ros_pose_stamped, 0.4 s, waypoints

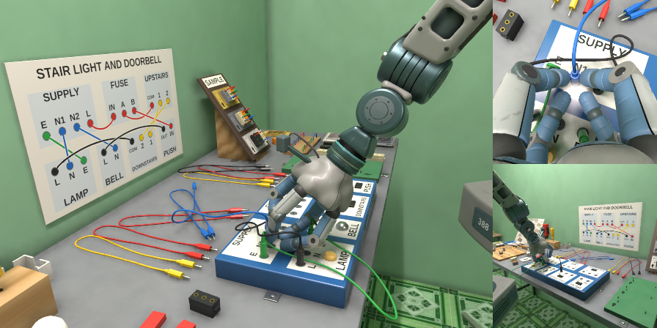R 503 -97 66, 60 -14 -79, -71 -55 -44, 23, tips 0 -21 157, 21 0 157, 0 21 157, -21 0 157. Base. Camera 651 449 396, -16 -93 -33, -98 18 -5
pose: {position: {x: 0.5035, y: -0.0972, z: 0.0658}, orientation: {x: -0.824, y: 0.466, z: -0.311, w: 0.090}}
gripper: {position: 0.0228}
thumb: {thumb_x: 0.0000, thumb_y: -0.0211, thumb_z: 0.1573}
index: {index_x: 0.0211, index_y: 0.0000, index_z: 0.1571}
middle: {middle_x: 0.0000, middle_y: 0.0207, middle_z: 0.1570}
ring: {ring_x: -0.0206, ring_y: 0.0000, ring_z: 0.1573}
base: {forward: 0.0000, left: 0.0000, turn_left: 0.000}

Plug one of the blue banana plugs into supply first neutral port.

pose: {position: {x: 0.5135, y: -0.0999, z: 0.0694}, orientation: {x: -0.826, y: 0.529, z: -0.188, w: 0.043}}
gripper: {position: 0.0287}
thumb: {thumb_x: 0.0000, thumb_y: -0.0241, thumb_z: 0.1573}
index: {index_x: 0.0247, index_y: 0.0000, index_z: 0.1571}
middle: {middle_x: 0.0000, middle_y: 0.0236, middle_z: 0.1570}
ring: {ring_x: -0.0235, ring_y: 0.0000, ring_z: 0.1573}
